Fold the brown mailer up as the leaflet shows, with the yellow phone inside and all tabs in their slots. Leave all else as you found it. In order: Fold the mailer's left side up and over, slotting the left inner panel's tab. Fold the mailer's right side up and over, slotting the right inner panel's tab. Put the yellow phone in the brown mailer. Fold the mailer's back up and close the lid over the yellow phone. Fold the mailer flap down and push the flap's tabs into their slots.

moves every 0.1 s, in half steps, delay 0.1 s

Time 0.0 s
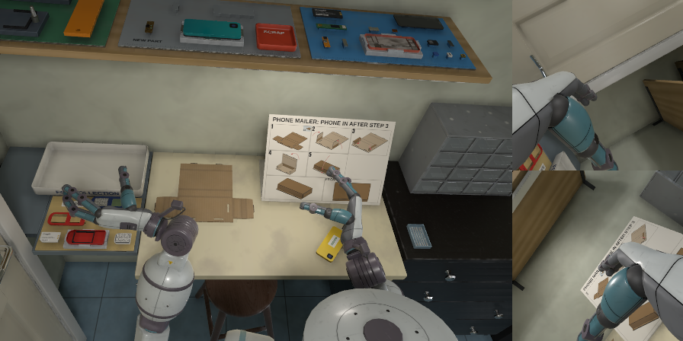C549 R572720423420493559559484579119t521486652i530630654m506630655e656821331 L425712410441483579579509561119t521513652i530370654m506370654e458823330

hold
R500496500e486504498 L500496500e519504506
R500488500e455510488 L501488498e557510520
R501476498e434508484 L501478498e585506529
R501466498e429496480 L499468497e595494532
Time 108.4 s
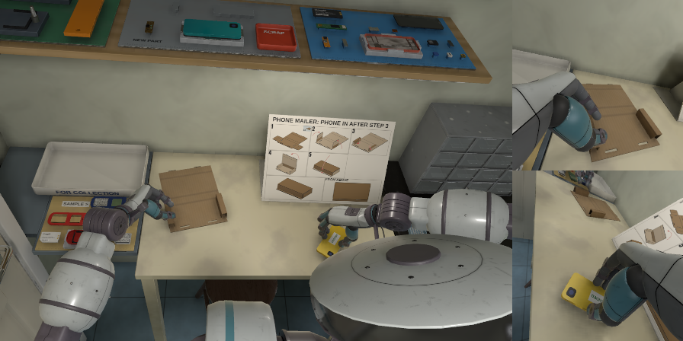C549 R593770415500600500417500555036t522532653i530586654m506589654e709666359 L465765429568571519529498404009t522463653i524421655m509446593e417749282

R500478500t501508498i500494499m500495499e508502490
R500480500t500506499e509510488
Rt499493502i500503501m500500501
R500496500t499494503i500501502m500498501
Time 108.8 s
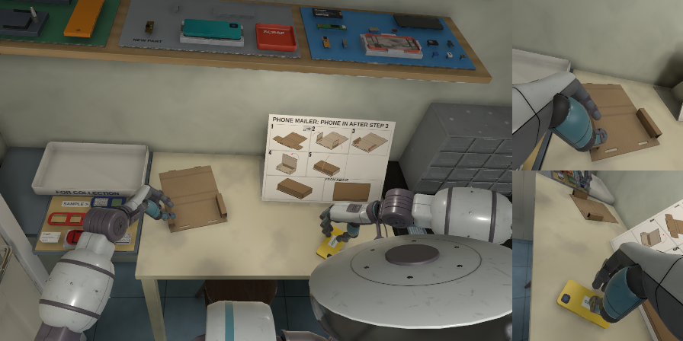C549 R594765415500600500417500555017t523543650i530578653m506583653e711666357 L465765429568571519529498404009t522463653i524421655m509446593e417749282

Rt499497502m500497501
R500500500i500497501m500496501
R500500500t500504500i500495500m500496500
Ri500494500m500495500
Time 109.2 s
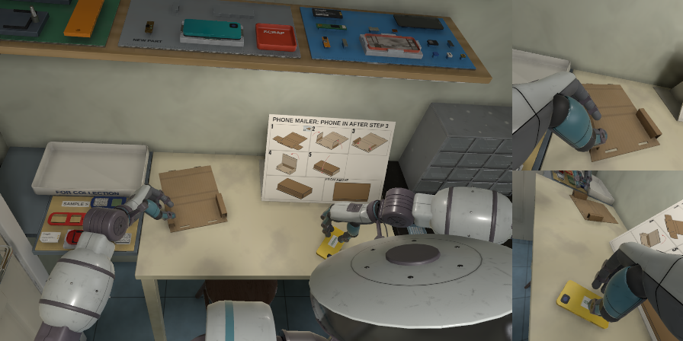C549 R594765415500600500417500555020t522539653i530579655m506580655e711666357 L465765429568571519529498404009t522463653i524421655m509446593e417749282

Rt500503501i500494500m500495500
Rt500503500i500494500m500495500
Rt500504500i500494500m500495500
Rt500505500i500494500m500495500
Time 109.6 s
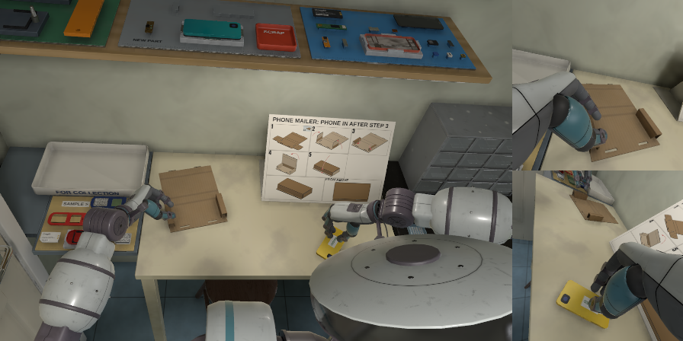C549 R594765415500600500417500555010t522543653i530571655m506573655e711666357 L465765429568571519529498404009t522463653i524421655m509446593e417749282

Ri500494500m500495500
Rt499503500m500496500
Rt499496501i500507502m500494497
Rt499476504i498523504m501485481
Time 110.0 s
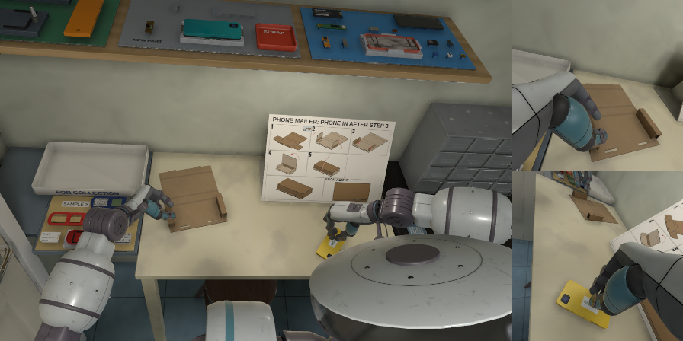C549 R594765415500600500417500555000t521547653i530565655m506567655e711666357 L465765429568571519529498404009t522463653i524421655m509446593e417749282

Rt500462503i496551501m502482459
Rt502457499i495551496m502492449
Rt501465496i494533495m501502462
Rt500476495i496517495
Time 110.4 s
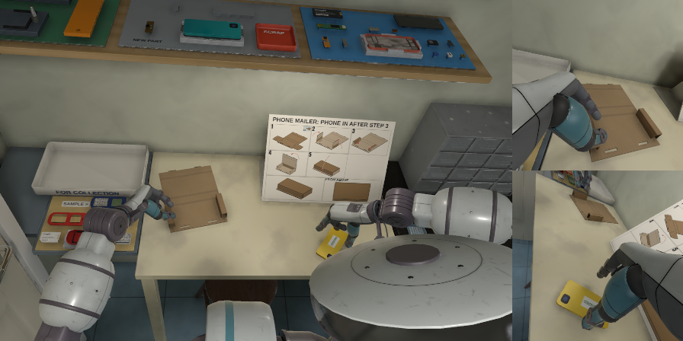C549 R594765415500600500417500555059t522504656i525617657m508550603e711666357 L465765429568571519529498404009t522463653i524421655m509446593e417749282

Rm500503494
hold
hold
R502504501492500505500t500506501i500498500
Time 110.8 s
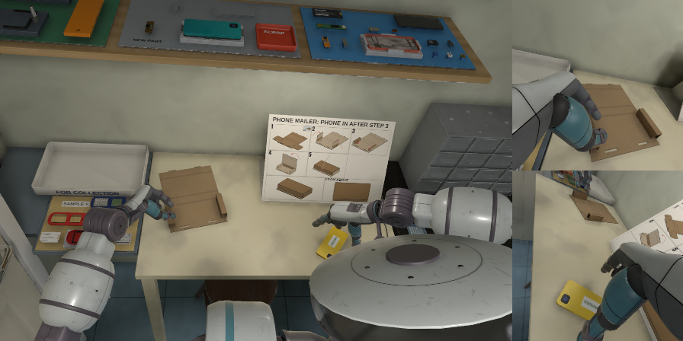C549 R594765415500600500417500555085t521487652i522630653m508555593e711666357 L465765429568571519529498404009t522463653i524421655m509446593e417749282

R503506503483500511500t500510501i499495501
R506506507480500514500t500512501i499493502
R506506507480500514500t500511500i500491501
R504506506480500514500t500510500i500490501
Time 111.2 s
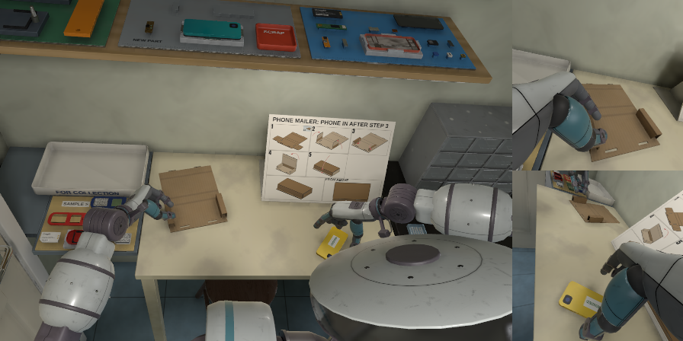C549 R594766415493599489416500555070t522499653i521623654m508555593e710665358 L465765429568571519529498404009t522463653i524421655m509446593e417749282

R504508506480500512500t500510500i500490500
R505508504480500512500i500490500
R505508504482500514500t500505500i500490500
R505508504480500514500t500505500i500498500
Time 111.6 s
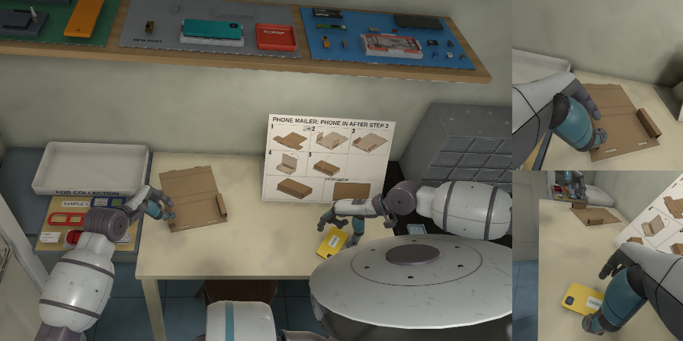C549 R595767416484595475416501555052t522510653i521609655m508555593e710669358 L465765429568571519529498404009t522463653i524421655m509446593e417749282

R504508506480500514500t499500500i500501500
R502508505480500514500t499500500i500498500
R503510503480502514500t500504500i500495500e497528503
R505510504480502514500t501511500i501489500m500500496e494526504
